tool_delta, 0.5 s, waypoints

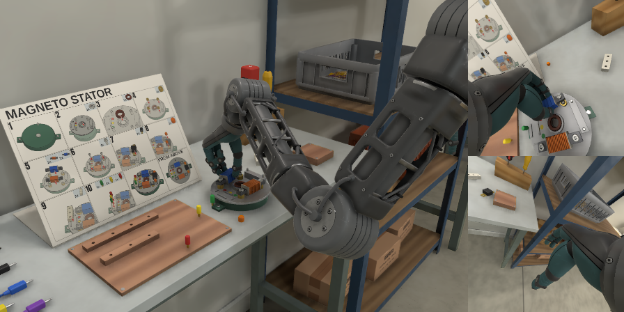R 505 421 1031, 0 100 0, -27 0 96, 86, tips 15 -4 125, 24 97 125, 6 98 125, -10 40 66. L -10 475 966, 17 99 -2, 80 -15 -59, 20, tips 15 -29 124, 24 -64 125, 7 -64 125, -10 -41 57. Base. Camera 529, 0 41 91, 100 -1 0

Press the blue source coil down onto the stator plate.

R500500500500500500499t500500500i501500500m500500500r500500500 L499503495512508502485t501493498i499503499m500504498r500500500 B500500500
